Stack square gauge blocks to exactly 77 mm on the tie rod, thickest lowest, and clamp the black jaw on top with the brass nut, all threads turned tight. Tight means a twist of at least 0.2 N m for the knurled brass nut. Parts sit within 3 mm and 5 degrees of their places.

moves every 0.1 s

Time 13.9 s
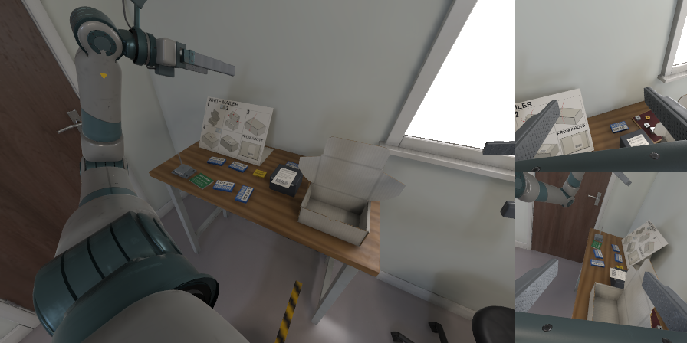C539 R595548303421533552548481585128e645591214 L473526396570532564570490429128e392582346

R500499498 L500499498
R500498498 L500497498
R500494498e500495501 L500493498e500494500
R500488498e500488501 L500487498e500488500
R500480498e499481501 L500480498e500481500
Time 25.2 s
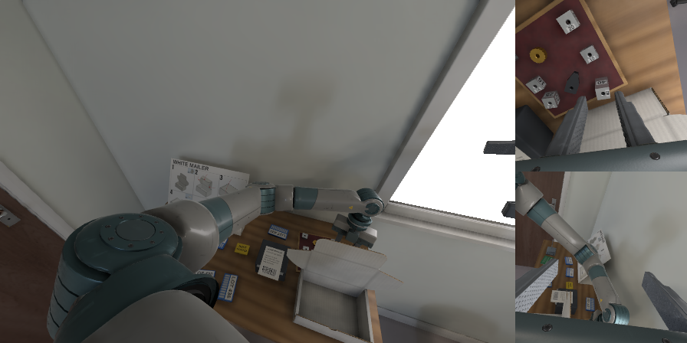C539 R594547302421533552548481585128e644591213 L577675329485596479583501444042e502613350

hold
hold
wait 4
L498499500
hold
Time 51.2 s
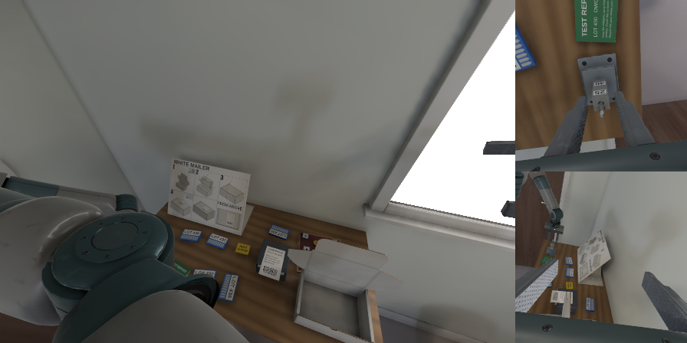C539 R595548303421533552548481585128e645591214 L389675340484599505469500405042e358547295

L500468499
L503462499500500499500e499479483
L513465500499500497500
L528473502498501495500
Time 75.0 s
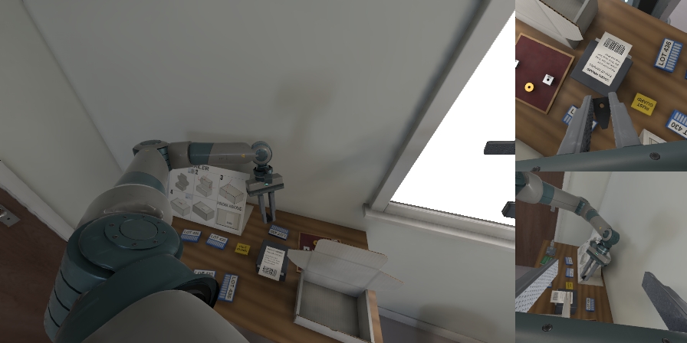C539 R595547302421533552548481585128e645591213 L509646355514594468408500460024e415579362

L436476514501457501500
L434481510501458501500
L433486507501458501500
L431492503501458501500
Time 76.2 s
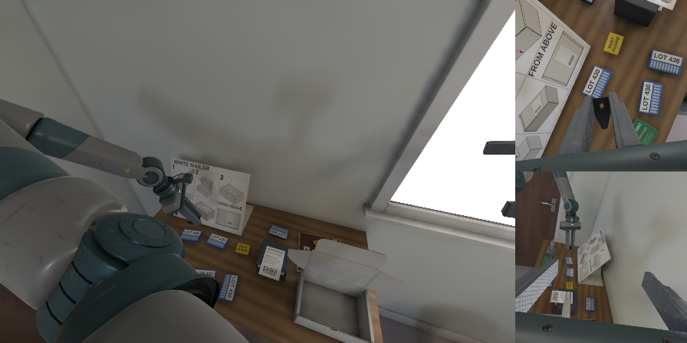C539 R595548303421533552548481585128e645591214 L441648354531595510529500404024e371523315

L433519478500462500500
L432517477501463500500
L432515476501464499500
L432512476501465499500
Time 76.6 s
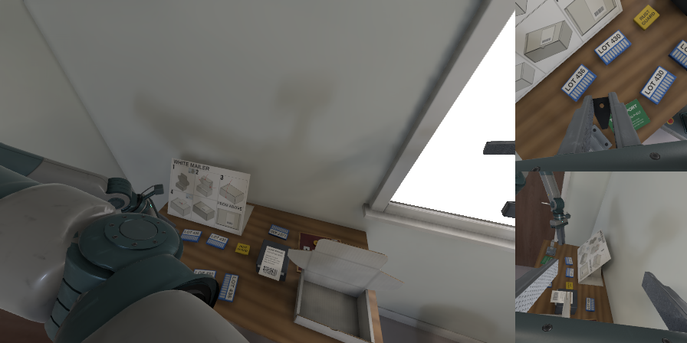C539 R595548303421533552548481585128e645591214 L419655347525594523567500426024e363525295

L432510476501466499500
L434506476502468499500
L438503477502471499500
L451500481502478499500
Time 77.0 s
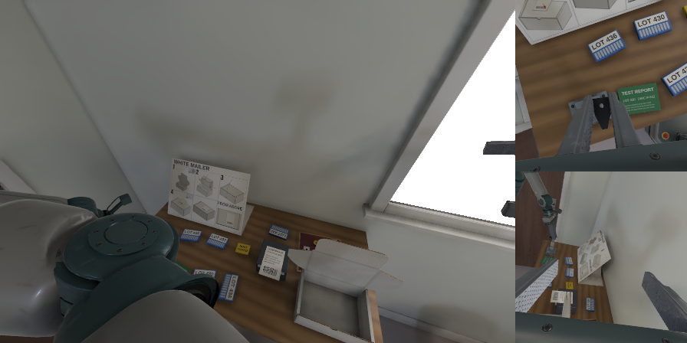C539 R595548303421533552548481585128e645591214 L399657340517593531588500452024e358529271

L465499486502484500500
L481498493
L491499496
L497499498500499500500
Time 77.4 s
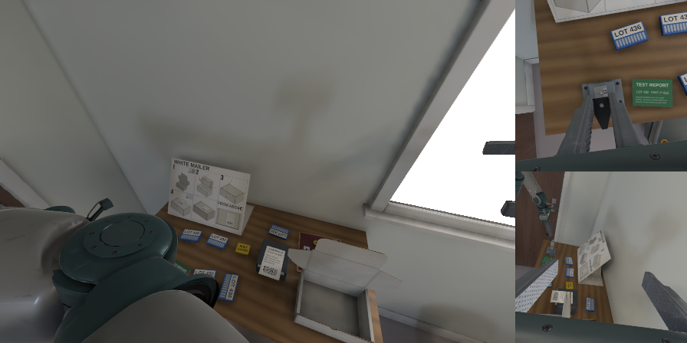C539 R595548303421533552548481585128e645591215 L387658336511593536595500469024e358530262

L499499499
hold
hold
L502501505
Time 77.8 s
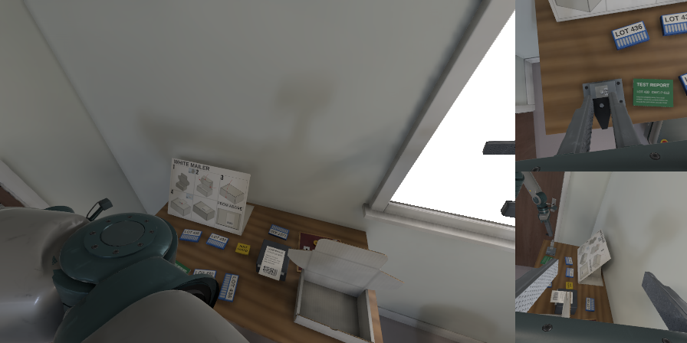C539 R595548303421533552548481585128e645591214 L387658336511593536595500469024e358530262

L504505511
L506512515
L505517515
L503517510
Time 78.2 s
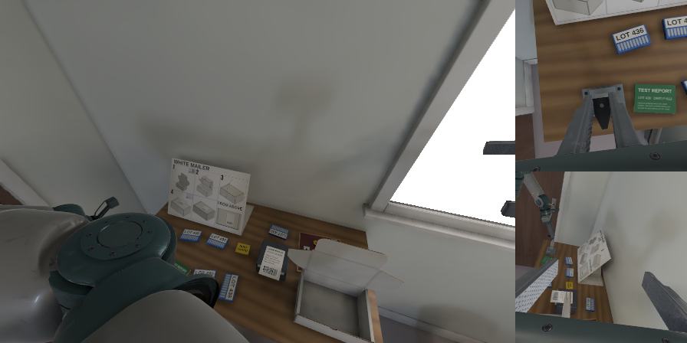C539 R595548303421533552548481585128e645591214 L389661340512593535595500469024e357535265

L501513504
L501509500
L500508498e499509504
L500509499
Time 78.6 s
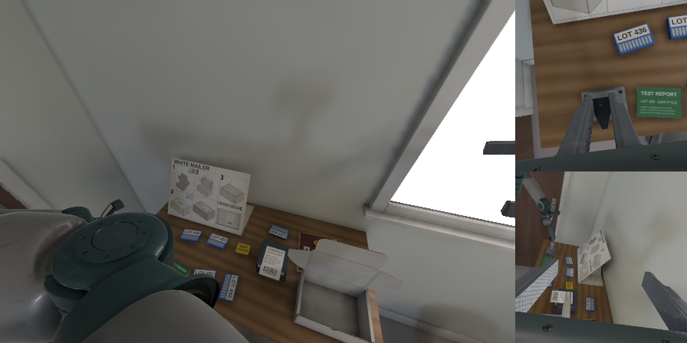C539 R595548303421533552548481585128e645591214 L389665342511593536595500469024e356541266

L500510498
L500511499
L500508499
L500505499
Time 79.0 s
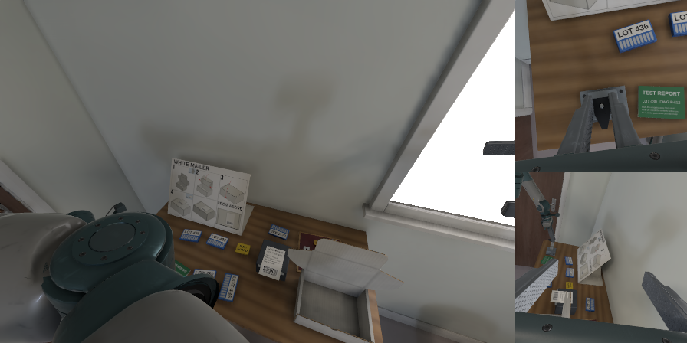C539 R595548303421533552548481585128e645591214 L389669342511593535595500469024e355544266

hold
hold
hold
L500499499500500500518
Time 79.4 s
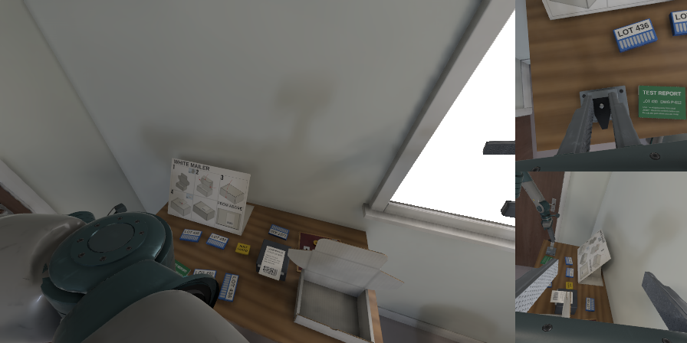C539 R595548303421533552548481585128e645591214 L389670342511593536595500469024e355545266

hold
hold
hold
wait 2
L500495498
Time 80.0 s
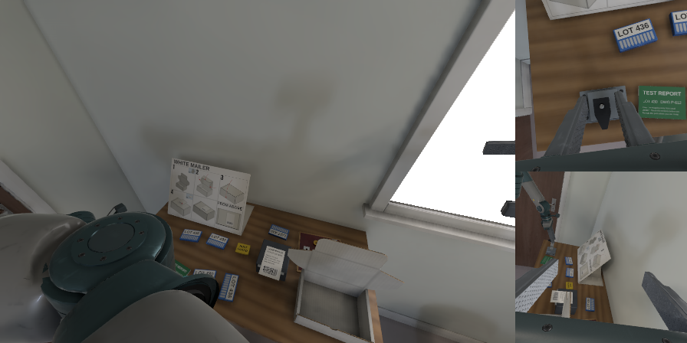C539 R595548303421533552548481585128e645591214 L389670342511593535595500469042e355545266

L500487499
L503481500
L508480501500501500500
L520484505499503500500
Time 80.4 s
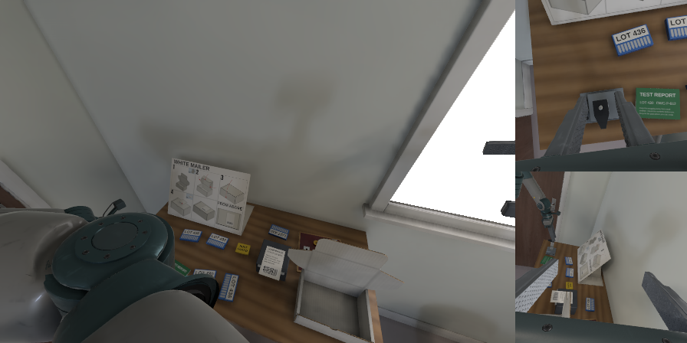C539 R595548303421533552548481585128e645591214 L391664342512593535595500469042e356540267

L535489510498505501500
L551495516497507501500
L561498521497508501500
L565500522496509501500
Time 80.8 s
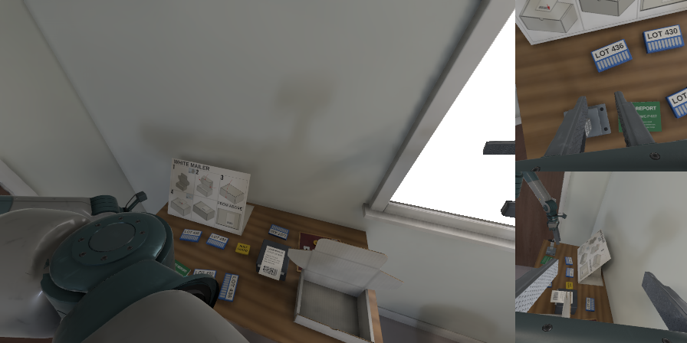C539 R595548303421533552548481585128e645591214 L404663347513594532593500463042e355544275

L567500522496509502500
L567501521496509502500
L567501520497509502500
L568501518497509502500
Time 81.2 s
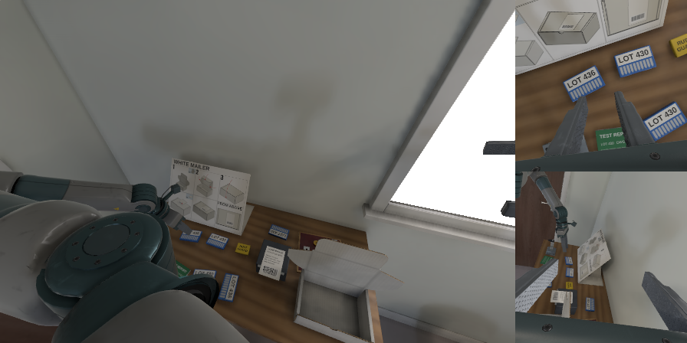C539 R595548303421533552548481585128e645591214 L430663356514596525588500452042e358553297

L569500517497509502500
L570500514496509502500
L570499512496509502500
L570499510496509502500
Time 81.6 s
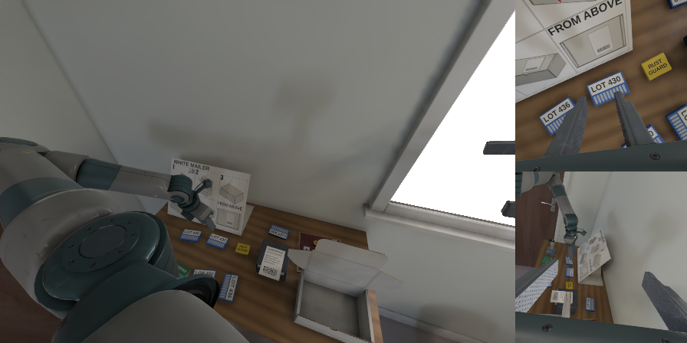C539 R595548303421533552549481585128e645591214 L453664361514597519582500443042e369558323

L570499508497509502500
L570498505497509503500
L570498502497509503500
L571499501497509503500
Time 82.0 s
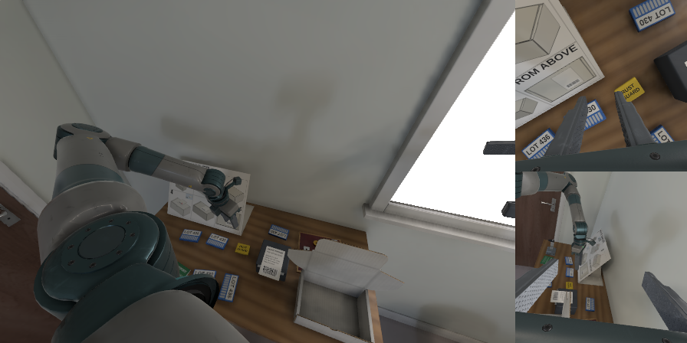C539 R595548303421533552548481585128e645591214 L473664363512598515577500436042e388561347

L571501499497509502500e576503555
L571503497497508503500e579503550
L570504496497509503500e580503543
L570507494497509503500e583504537
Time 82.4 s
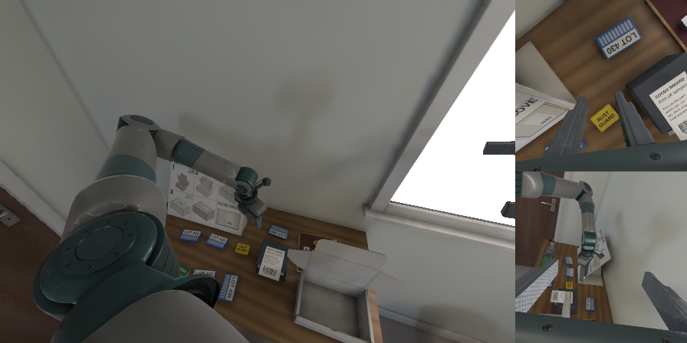C539 R595548302421533552548481585128e645591213 L500665363510599509569500428042e414563364

L569509493498509503500
L569510492498508502500
L569511492498508503500
L569513492498509503500
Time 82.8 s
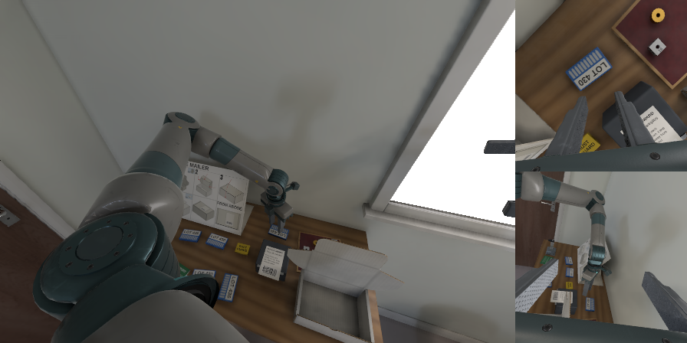C539 R595547302421533552548481585128e645591213 L523669361506600506561500421042e440564373

L569514492498509503500e581509507
L568515491498509503503
L568515491498508502500
L566515491498508502500
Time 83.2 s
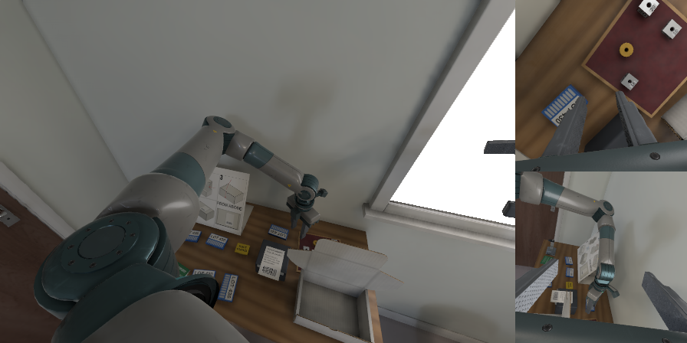C539 R594547302421533552548481585128e644591213 L546675358503600502553500415045e467568375

L563515491498508502500
L553513493499507502500
L540510494499505502500
L524505496500503501500
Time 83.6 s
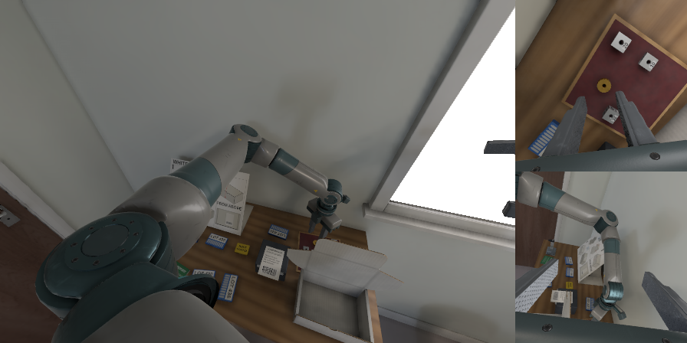C539 R594547302421533552548481585128e644591213 L562679356500600500547500412045e487573371

L511502498
hold
hold
L499499499
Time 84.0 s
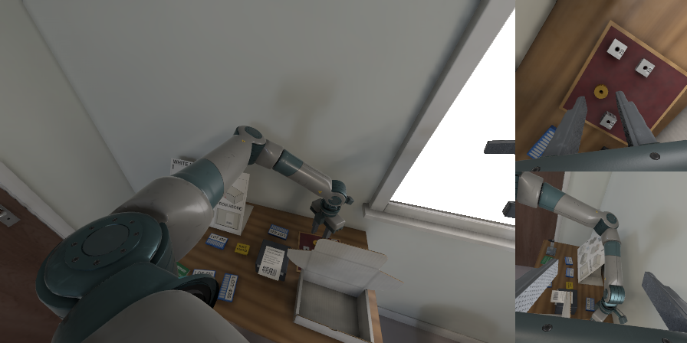C539 R594547302421533552548481585128e644591213 L566680356499600500546500411045e491574370

hold
L500500499
L499506500e504502498
L499513500
L499522499
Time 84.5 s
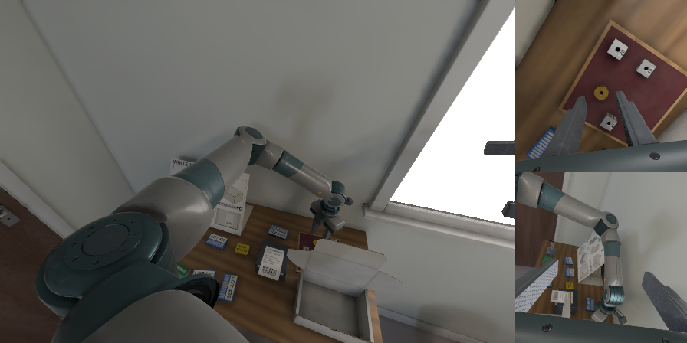C539 R594548302421533552548481585128e644591213 L565682356499600500546500411045e491574370

L499527499
L499526499
L499522500
L500514500
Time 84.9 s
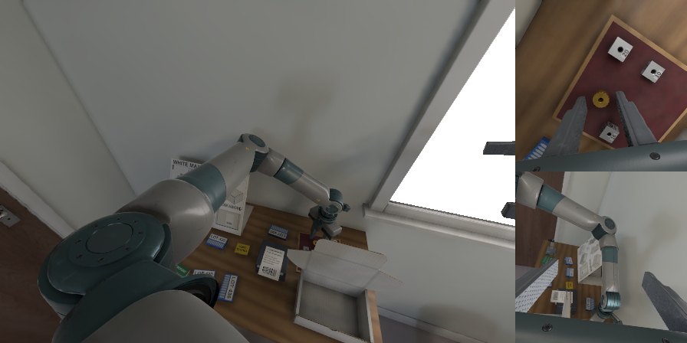C539 R594548302421533552549481585128e644591213 L566691356499600500546500411045e493580368

L499508499
L499503499500500499500
L499501499
hold
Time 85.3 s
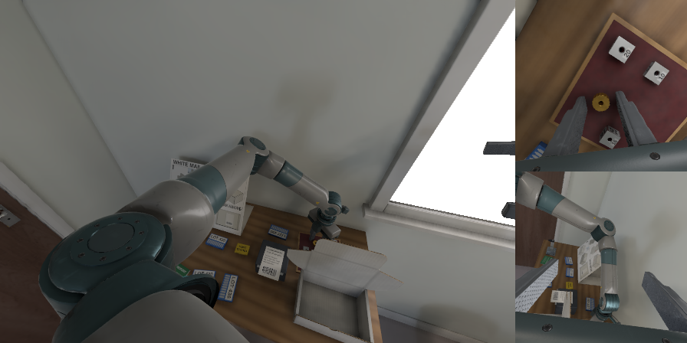C539 R594548302421533552548481585128e644591213 L565693356500600500546500411045e493582368

L499499499500500500460
L499499500500500500460
L499499500500500500460
L500499500500500500490
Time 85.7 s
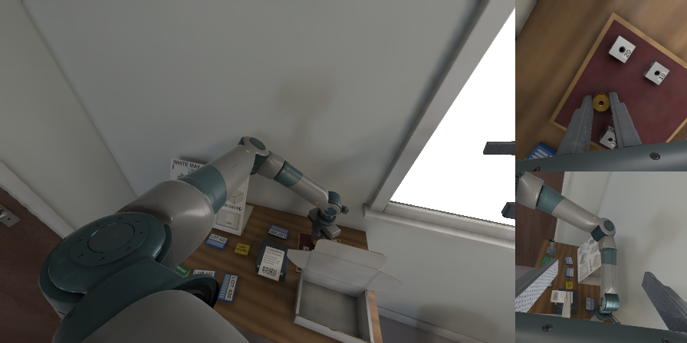C539 R594548302421533552548481585128e644591213 L565693356500600500546500411025e493582367

L499499499500500500490
L499499499500500500490
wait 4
L499490499
L498482499
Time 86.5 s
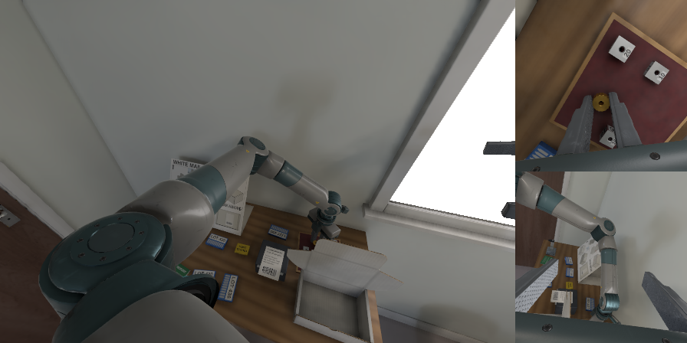C539 R594548302421533552548481585128e644591213 L565693356500600500546500411025e493582368

L494477500501496500500
L485477500500491500500
L469477501500483500500
L455476502500475500500e456482514
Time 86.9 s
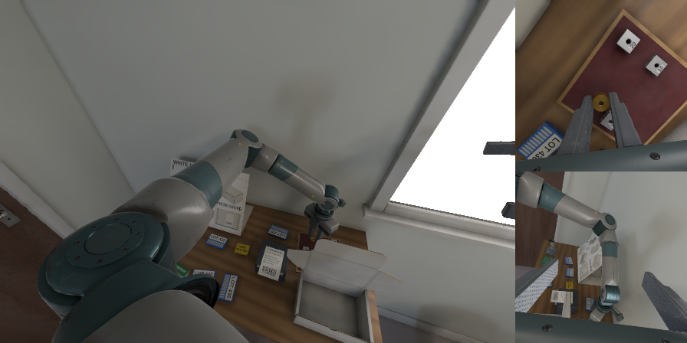C539 R594548302421533552548481585128e644591213 L559684357500600500556500417025e487577370

L442476503500469500500e446482514
L435476504499466500500
L432476504499464500500
L432477504499464501500
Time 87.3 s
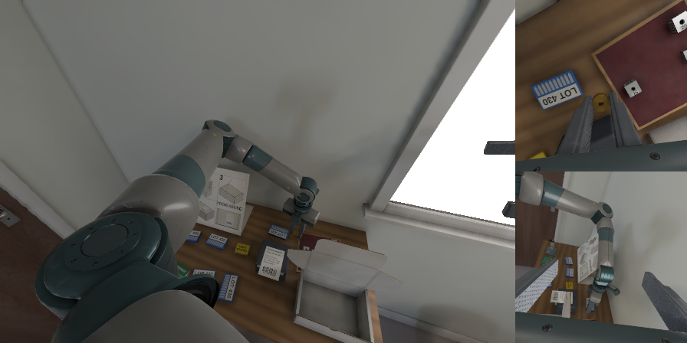C539 R594547302421533552548481585128e644591213 L539676358501600500584499446025e467571374

L432478502500464501500
L432480502500464501500
L431482500500463501500e431489492
L431483499499463501500e430488488
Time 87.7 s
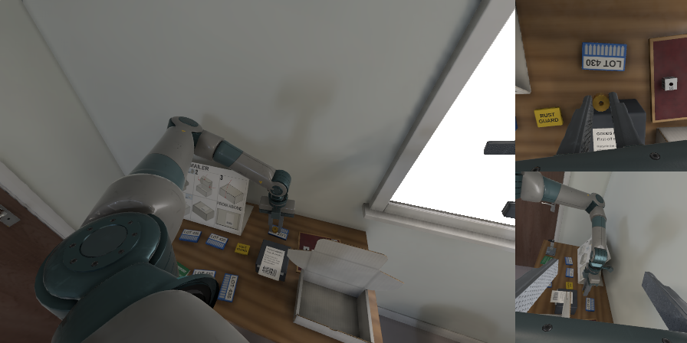C539 R595547302421533552548481585128e644591213 L516670359501600501599499485025e442567373

L430485496499463501500
L430487495500464500500
L430489494500464500500
L430491493500464500500
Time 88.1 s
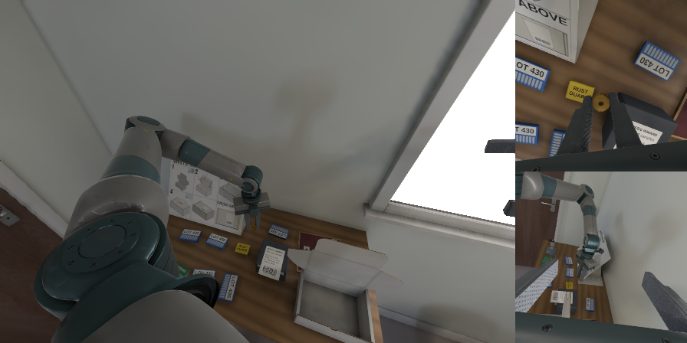C539 R595547302421533552548481585128e645590214 L493665358501600500596499528025e417564366

L430492492499463501500
L430493491500463501500
L430495490500463501500
L431496488500464501500
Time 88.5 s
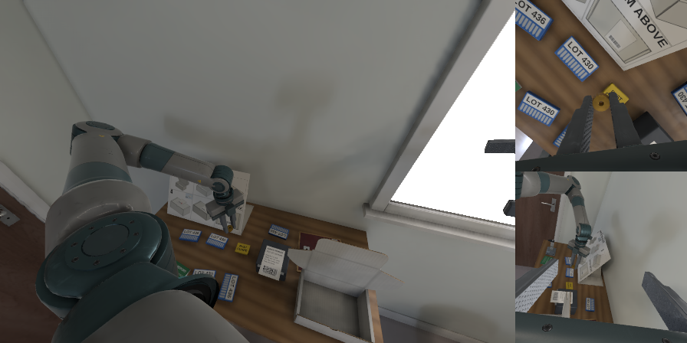C539 R595547302421533552548481585128e645590214 L469663355501600500575499566025e394562351

L431497487500464500500
L431498487500464500500
L430498486500463500500e450487439
L430499486499463501500e454489437
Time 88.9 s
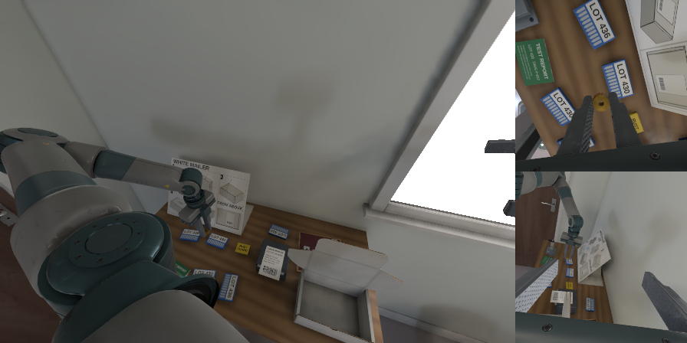C539 R595547302421533552548481585128e645591214 L446663351501600500541499591025e375557332

L431499486500463501500
L431499486500464501500
L431499486500464501500
L430498486500464500500e474489432
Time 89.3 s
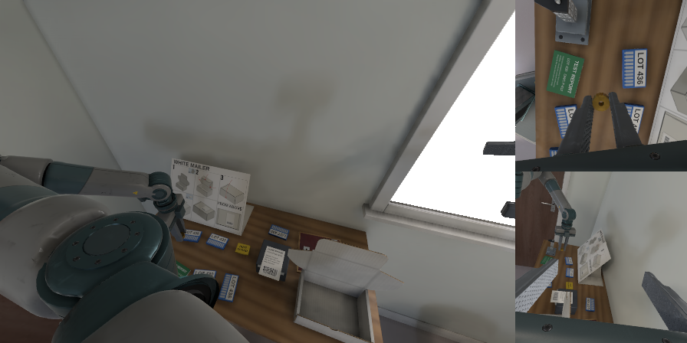C539 R595548303421533552548481585128e645591214 L423664347500600500500500600025e362554309

L431497486500464500500e479492434
L431497485500464500500e483495435
L435496485500465501500e488495443
L439497486500468501500e492493452
